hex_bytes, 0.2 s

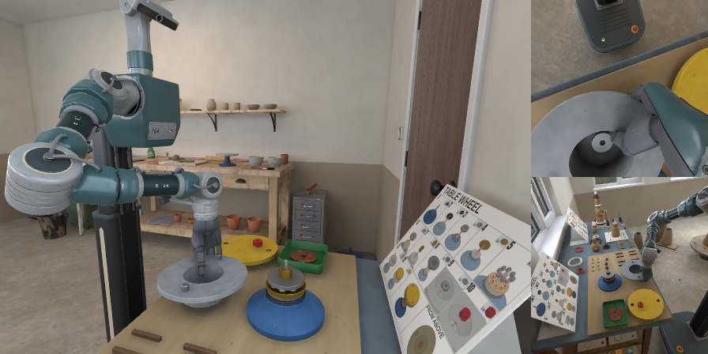R -156 347 606, 18 71 -68, -20 71 68, 12, tips 16 35 122, 22 62 124, 3 64 125, -12 59 122, -28 60 109. Base. Camera 400, 0 17 99, 100 -1 0

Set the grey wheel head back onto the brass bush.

7F67D77CE800800800FFF7FC80080D8008008008008008008008008008067E47F5800800800
